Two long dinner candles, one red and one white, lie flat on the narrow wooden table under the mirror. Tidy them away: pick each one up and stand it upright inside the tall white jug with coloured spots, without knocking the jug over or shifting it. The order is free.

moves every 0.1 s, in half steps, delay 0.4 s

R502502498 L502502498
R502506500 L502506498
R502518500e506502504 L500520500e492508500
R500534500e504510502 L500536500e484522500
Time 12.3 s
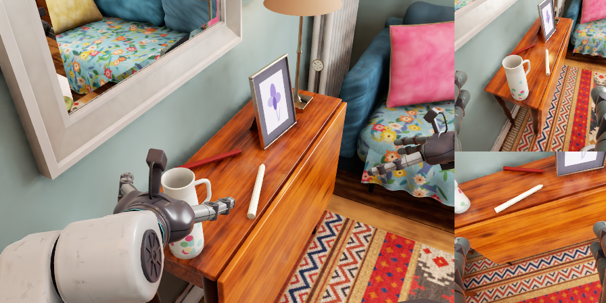C537 R585646435433557548565513575126t500425646i512574647m488574647e668623325 L478602360510547588598511483126t500575645i512426647m488426647e470622228

R500548500e498520500 L500550500500500498500e482536502
R500554498500500500500e490526496 L498554500e484542500
R500554498500500498500e486528494 L500554500500500500500e484544502
R502548498e486528494 L502548498e484542504
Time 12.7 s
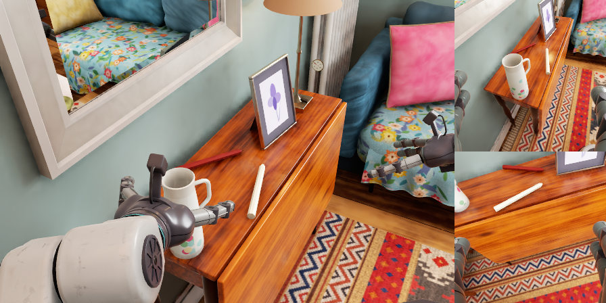C537 R585649435433557548565513575126t500425646i512574647m488574647e669623325 L478605360510548587598511483126t500575645i512426647m488426647e470623227

R504544498e484528492 L504544498e482542506
R502544500e482530492 L502542498e482542506
R502544500e480532492 L502542500e482542508
R502540500e480530492 L502536500e480540508
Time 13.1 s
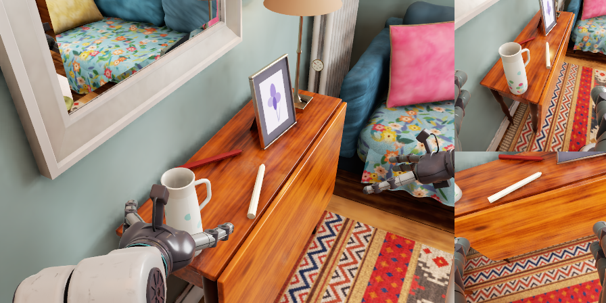C537 R585661435434558548565513575126t500425646i512574647m488574647e667629324 L477617361510548587598510483126t500575645i512426647m488426647e466632227

R502538498500500502500e478532490 L502536498e480540508
R502536498e474534490 L504534496e478542510
R502526498e474534490 L504524496e474538516
R502512498502500502500e482522492 L506510498500500502500e480520512
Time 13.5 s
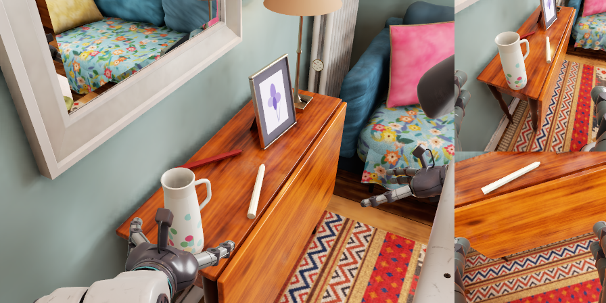C537 R585670435434558548565513575126t500425646i512574647m488574647e663636322 L478626361510548587598510483126t500575645i512426647m488426647e463642227

Re492508498 L504500498e490502506
Le498494500
L504504498
R502504500
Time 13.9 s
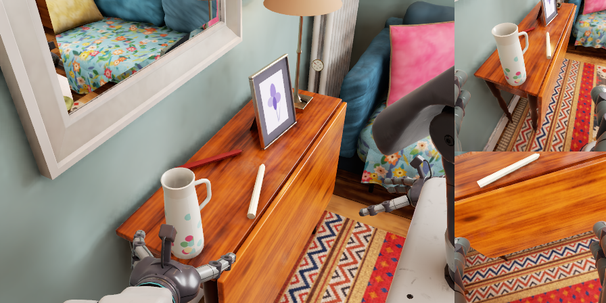C537 R585677435434558548565513575126t500425646i512574647m488574647e657644319 L478633360510548587598510483126t500575645i512426647m488426647e458651229

R500504502t500501500i500499500m500499500
R490508510t500506500i500494500m500494500
R480514520t500512500i500488500m500488500 L502502500
R460522537t500511500i500489500m500489500e525544572
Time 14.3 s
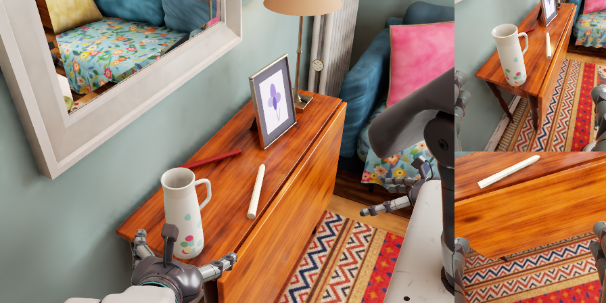C537 R585676435433557548565513575126t500425646i512574647m488574647e655645318 L478632360510548587598511483126t500575645i512426647m488426647e457651229

R441526555t500510499i500490499m500490499e527564606
R425526571t500507500i500489500m500489500e526568638
R415522581t500506500i500489500m500489500e514570658
R411514579494508492500t500505500i500488500m500488500e494570672
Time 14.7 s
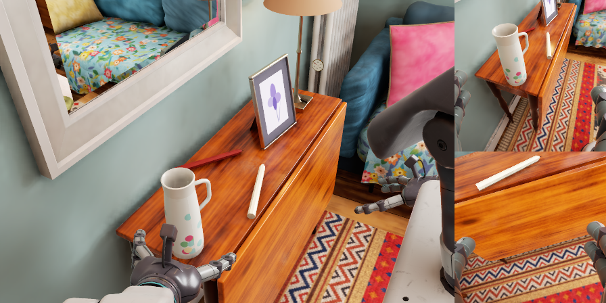C537 R582678438433557548565513575114t500434646i512565647m488565647e658647322 L478632360510548587598511483126t500575645i512426647m488426647e457652229

R409508577486520484500t500506500i500489500m500489500e468568690
R419500571478534476500t500507500i500489500m500489500e441554705
R427494565468544470500t500508500i500489500m500489500e417528725
R435490559464550470500t500509500i500495500m500495500e399498723
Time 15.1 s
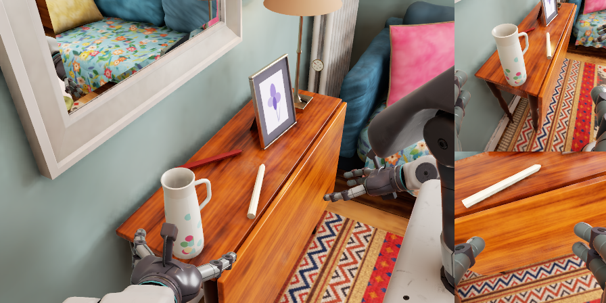C537 R564683454434558548565513575092t500443646i512552647m488552647e662662349 L478632360510548587598511483126t500575645i512426647m488426647e457651229

R443488551464548474500t500509500i500495500m500495500e396464695
R449490545464544478500t500509500e408430671
R457490539466538482500t500504500i500499500m500499500e424410641
R462492538466536486500t500504499i500494499m500494499e429408613
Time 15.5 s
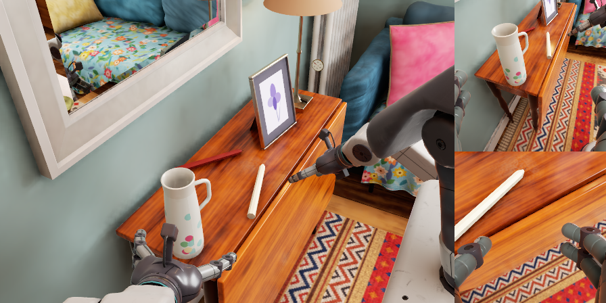C537 R546683470459577549584512552071t500451646i512539647m488539647e650673393 L478632360510548587598511483126t500575645i512426647m488426647e457652229

R462494536468534490500t500502500i500499500m500499500e429424583
R461494540470534494500t500504500i500497500m500497500e421448559
R462500538472530496500t500502500i500502500m500502500e412488535
R460504535472528498500e410500525
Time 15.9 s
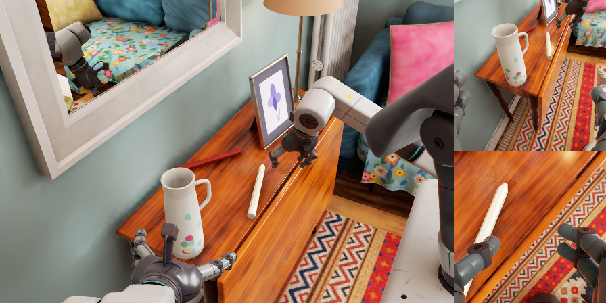C537 R536681480487593535598506520060t500459646i512537647m488537647e630661430 L478632360510548587598511483126t500575645i512426647m488426647e457651229

R458512535474526500500e416490523
R466512530480520502500e434486515
R476514520488514502500e454490507
R488510508496508502500e474496504
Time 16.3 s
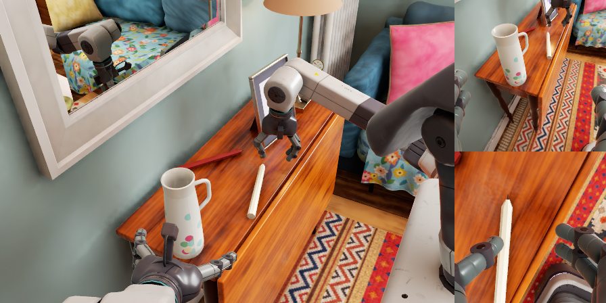C537 R527681488499599514600502494055t500463646i512535647m488535647e614650443 L478632360510548587598511483126t500575645i512426647m488426647e457651229

R496506500
R500502498500500500500
hold
Rt500501500i500499500m500499500
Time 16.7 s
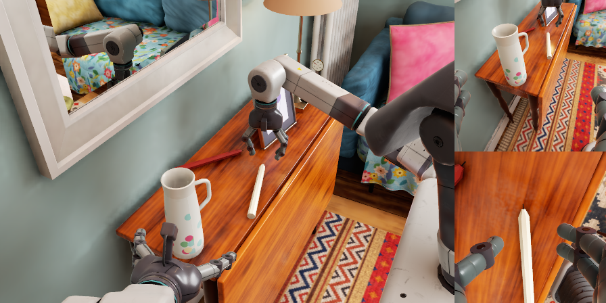C537 R521684494501600500598499480056t500463645i512536646m488536646e600648446 L478632360510548587598511483126t500575645i512426647m488426647e457651229

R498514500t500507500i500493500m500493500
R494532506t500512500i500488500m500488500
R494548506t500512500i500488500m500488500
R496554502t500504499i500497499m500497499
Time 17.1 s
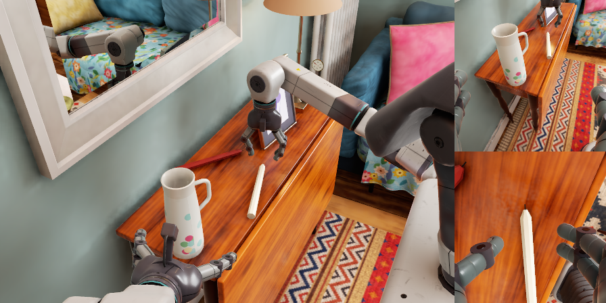C537 R520684494501600499598499479056t500463645i512536646m488536646e599648447 L478632360510548587598511483126t500575645i512426647m488426647e458651229

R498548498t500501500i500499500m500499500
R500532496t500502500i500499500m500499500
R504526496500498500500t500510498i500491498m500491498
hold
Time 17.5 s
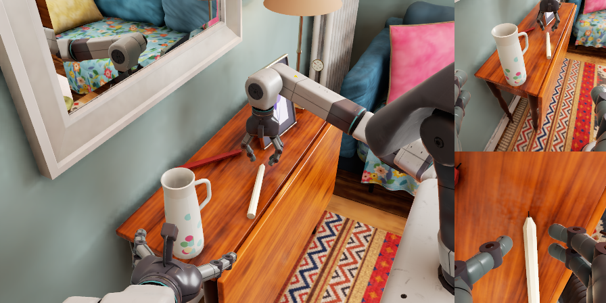C537 R519692496501600499598499479035t500474645i512526647m488526647e598649446 L478632360510548587598511483126t500575645i512426647m488426647e457651229

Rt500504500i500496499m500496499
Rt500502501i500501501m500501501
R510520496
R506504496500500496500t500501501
